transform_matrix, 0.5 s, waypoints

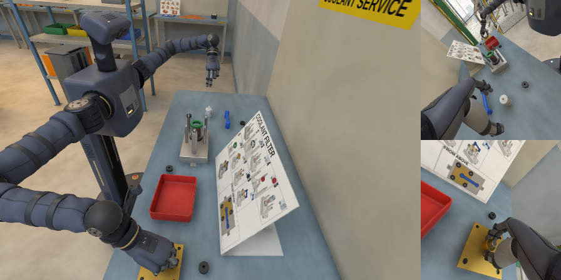R 442 -555 889, 0 0 -100, 100 -5 0, 20, tips 14 30 124, 24 64 125, 6 65 125, -10 43 56, -22 42 51. L 429 333 1043, 0 0 -100, -18 98 0, 74, tips 14 -2 125, 23 -91 126, 6 -91 125, -10 -41 66, -21 -39 59. Base. Camera 571 -768 1497, -7 78 -62, 99 14 6
right matrix: 0.055 0.998 -0.004 0.442 0.998 -0.055 0.004 -0.555 0.003 -0.004 -1.000 0.889; gripper: 0.020; thumb: 0.014 0.030 0.124; index: 0.024 0.064 0.125; middle: 0.006 0.065 0.125; ring: -0.010 0.043 0.056; little: -0.022 0.042 0.051
left matrix: -0.984 -0.176 -0.001 0.429 -0.176 0.984 -0.004 0.333 0.001 -0.004 -1.000 1.043; gripper: 0.074; thumb: 0.014 -0.002 0.125; index: 0.023 -0.091 0.126; middle: 0.006 -0.091 0.125; ring: -0.010 -0.041 0.066; little: -0.021 -0.039 0.059
base: 0.000 0.000 0.000

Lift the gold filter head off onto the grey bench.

right matrix: 0.045 0.999 0.000 0.442 0.999 -0.045 -0.003 -0.558 -0.003 0.000 -1.000 0.875; gripper: 0.023; thumb: 0.014 0.029 0.124; index: 0.024 0.066 0.125; middle: 0.005 0.067 0.125; ring: -0.010 0.042 0.056; little: -0.021 0.042 0.051
left matrix: -0.983 -0.183 0.002 0.429 -0.183 0.983 -0.005 0.334 -0.001 -0.005 -1.000 1.043; middle: 0.006 -0.092 0.125; ring: -0.010 -0.040 0.065
